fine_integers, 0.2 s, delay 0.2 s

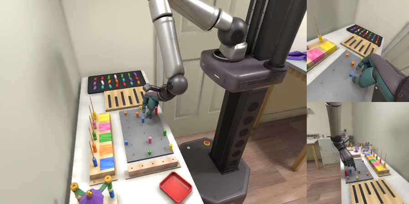R 451 31 51, 34 3 -94, 10 -99 0, 12, tips 15 28 125, 16 66 126, 6 44 74, -10 40 66, -21 39 59. Base. Camera 614 699 611, -23 -78 -59, -96 29 -1
45075,3101,5130,-30730,-1602,-5448,1161,1533,2798,12471,1550,6565,12559,625,4353,7382,-966,4013,6589,-2122,3909,5930,0,0,0

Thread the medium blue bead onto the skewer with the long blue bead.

45080,2990,4987,-30759,-1480,-5434,1161,1529,2728,12431,1519,6629,12561,616,4363,7402,-970,4005,6591,-2100,3906,5928,-11,0,0
